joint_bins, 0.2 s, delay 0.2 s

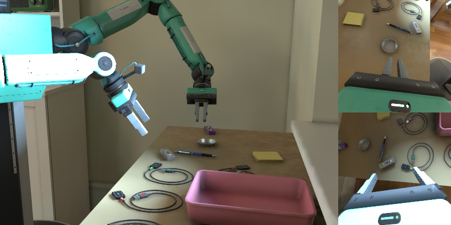R joints 83 -8 -90 79 -111 58 -146, 555 300 119, 23 51 -83, 84 -53 -9, 106. L joints -4 117 -48 102 18 35 59, 438 599 75, 54 -44 -72, -64 -77 -1, 16. Torso joints 562. Camera 1492 -207 392, -82 52 -22, 54 84 0

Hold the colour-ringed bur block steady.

121 121 124 117 127 111 106 241 142 129 110 128 143 120 127 37 128
